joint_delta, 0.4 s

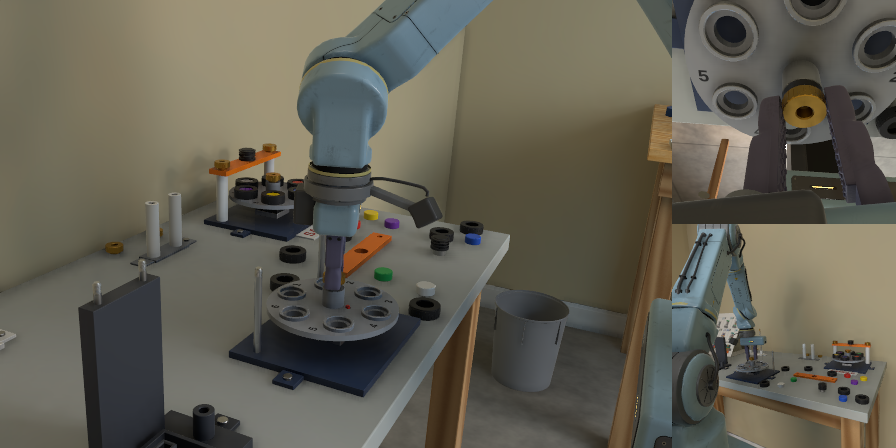R joints -26 34 6 103 -18 51 1, 500 257 82, 1 0 -100, 35 -94 1, 22. Torso joints 506. Base. Camera 224 867 367, 39 -86 -32, -90 -43 5

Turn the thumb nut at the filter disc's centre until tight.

R402509354486615506928492 B500500500
